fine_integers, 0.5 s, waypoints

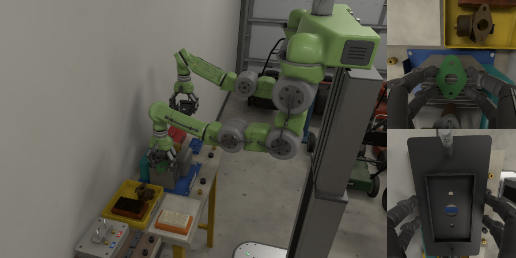R 553 -230 1096, 0 0 -100, -100 -1 0, 96, tips 19 -56 147, 18 56 147, -18 56 147, -18 -56 147. L 552 95 987, 0 0 -100, 100 -1 0, 43, tips 19 29 146, 18 -29 147, -18 -29 146, -18 29 147. Base. Camera 156 1040 1771, 23 -83 -51, -96 -27 0
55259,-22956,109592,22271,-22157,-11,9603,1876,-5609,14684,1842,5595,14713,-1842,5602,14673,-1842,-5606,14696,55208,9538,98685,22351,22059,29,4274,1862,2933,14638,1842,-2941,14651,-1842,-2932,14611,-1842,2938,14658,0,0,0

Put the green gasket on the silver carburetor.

55220,-22953,109651,22275,-22159,-8,8132,1895,-3813,14683,1742,2795,14618,-1942,2800,14574,-1942,-2709,14684,55173,9635,98653,22357,22057,46,1166,1871,1122,14287,1842,-658,14137,-1842,-776,14116,-1842,622,14157,11,-17,-3
